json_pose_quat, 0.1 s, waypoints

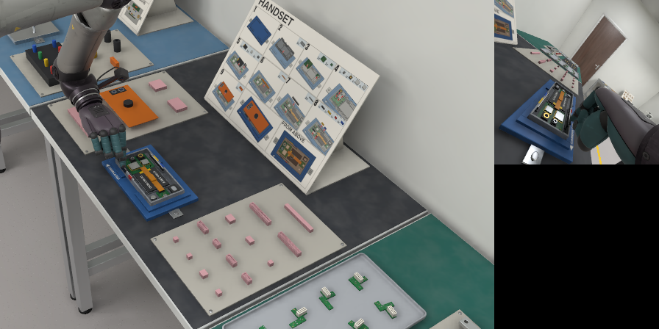R 410 57 40, 0 -45 -89, -1 -89 45, 0, tips 21 44 80, 17 48 125, 6 44 74, -10 40 66, -22 39 60. Base. Camera -64 -952 979, 48 59 -64, 81 -58 7
{"arm": {"position": [0.410, 0.057, 0.040], "rotation": [0.233, 0.973, -0.004, 0.000], "gripper": 0.000, "thumb": [0.021, 0.044, 0.080], "index": [0.017, 0.048, 0.125], "middle": [0.006, 0.044, 0.074], "ring": [-0.010, 0.040, 0.066], "little": [-0.022, 0.039, 0.060]}, "base": [0.000, 0.000, 0.000]}

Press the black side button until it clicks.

{"arm": {"position": [0.410, 0.058, 0.025], "rotation": [0.228, 0.974, -0.004, -0.001], "index": [0.017, 0.048, 0.124], "little": [-0.022, 0.039, 0.059]}}
